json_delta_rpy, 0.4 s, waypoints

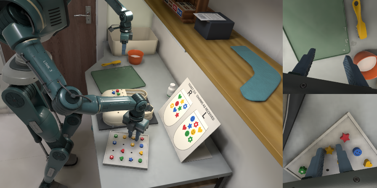R 488 -223 29, 0 0 -100, 86 -50 0, 26. L 389 336 181, 0 1 -100, 0 100 1, 60. Base. Camera 453 -982 868, 5 79 -61, 99 2 10

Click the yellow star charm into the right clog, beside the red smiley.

{"right": {"position": {"x": 0.0, "y": 0.0, "z": -2.0}, "rotation": {"roll": 0.5, "pitch": -0.2, "yaw": 0.5}, "grip": 0.00}, "left": {"position": {"x": 0.1, "y": -0.8, "z": 0.1}, "rotation": {"roll": 0.0, "pitch": 0.0, "yaw": 0.5}}, "base": {"forward": 0.0, "left": -0.1, "turn_left": 0.0}}
